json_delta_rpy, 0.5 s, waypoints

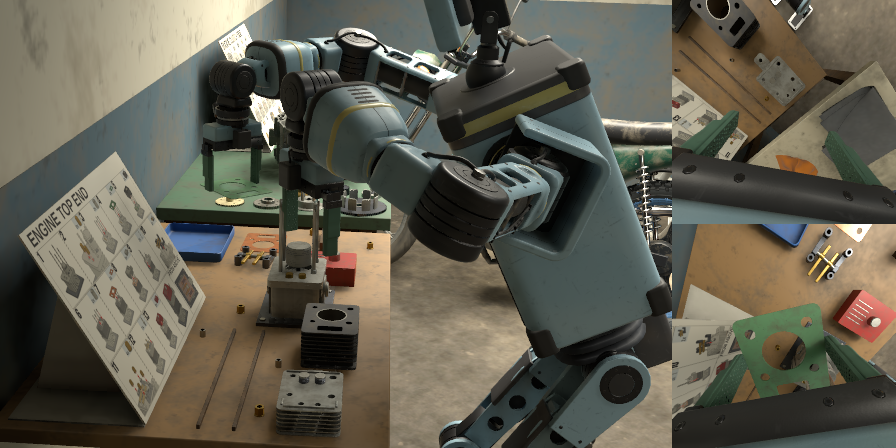R 586 -173 244, 1 0 -100, -74 -67 -1, 99. L 389 332 314, 0 0 -100, -55 83 0, 110. Base. Camera 295 1592 760, 4 -95 -32, -100 -5 3

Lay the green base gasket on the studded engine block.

{"right": {"position": {"x": -113.7, "y": 49.8, "z": 37.8}, "rotation": {"roll": 0.0, "pitch": 0.4, "yaw": -34.8}, "grip": 0.72}, "left": {"position": {"x": 0.1, "y": 0.0, "z": 1.0}, "rotation": {"roll": 0.0, "pitch": -0.1, "yaw": 0.0}}, "base": {"forward": 0.1, "left": 0.0, "turn_left": 0.0}}
